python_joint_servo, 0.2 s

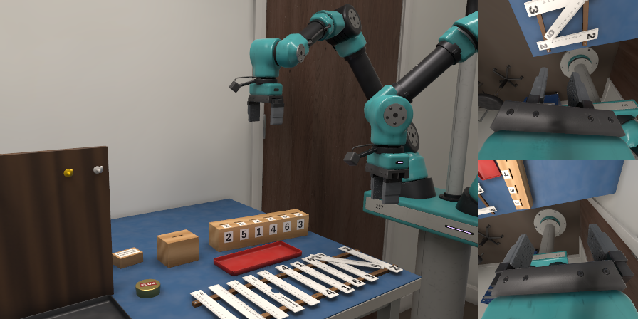R joints -12 25 94 -21 67 22, 614 -252 309, 0 0 -100, 0 -100 0, 94. L joints -16 33 109 -29 47 15, 593 166 166, 0 2 -100, -38 -93 -2, 36. Camera 1445 767 434, -58 -79 -19, -81 59 1
right.servo_j([-0.210, 0.440, 1.636, -0.374, 1.168, 0.376])
right.gripper.move(0.094)
left.servo_j([-0.272, 0.583, 1.902, -0.500, 0.823, 0.259])
left.gripper.move(0.036)

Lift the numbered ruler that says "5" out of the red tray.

left.servo_j([-0.260, 0.662, 1.868, -0.549, 0.786, 0.131])
